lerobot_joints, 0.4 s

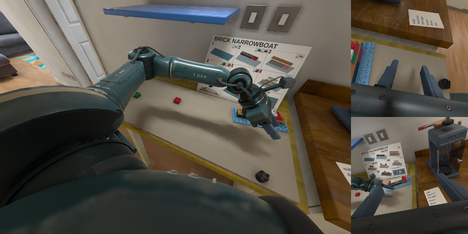R joints 49 76 17 138 -86 86 39, 346 -274 388, 87 33 -38, 34 -94 -5, 110. L joints 87 35 -91 104 -83 38 -12, 477 -39 115, 18 -75 -63, -97 -23 0, 46. Torso joints 354. Base. Head 41 47. Camera 89 53 421, 51 45 -73, 66 -75 0
{"right_j1.pos": 49.2, "right_j2.pos": 75.8, "right_j3.pos": 16.7, "right_j4.pos": 138.2, "right_j5.pos": -86.1, "right_j6.pos": 85.9, "right_j7.pos": 38.8, "right_grip.pos": 100, "left_j1.pos": 87.3, "left_j2.pos": 35.1, "left_j3.pos": -90.6, "left_j4.pos": 104.2, "left_j5.pos": -83.2, "left_j6.pos": 38.4, "left_j7.pos": -12.4, "left_grip.pos": 42, "t1.pos": 353.7, "forward.pos": 0.0, "left.pos": 0.0, "turn_left.pos": 0.0, "pan.pos": 41.2, "tilt.pos": 46.9}

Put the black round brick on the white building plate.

{"right_j1.pos": 49.2, "right_j2.pos": 75.8, "right_j3.pos": 16.7, "right_j4.pos": 138.2, "right_j5.pos": -86.1, "right_j6.pos": 85.9, "right_j7.pos": 38.8, "right_grip.pos": 100, "left_j1.pos": 85.7, "left_j2.pos": 34.6, "left_j3.pos": -92.8, "left_j4.pos": 117.7, "left_j5.pos": -93.0, "left_j6.pos": 35.4, "left_j7.pos": -3.7, "left_grip.pos": 42, "t1.pos": 353.6, "forward.pos": -0.1, "left.pos": 0.1, "turn_left.pos": 0.0, "pan.pos": 41.0, "tilt.pos": 46.9}
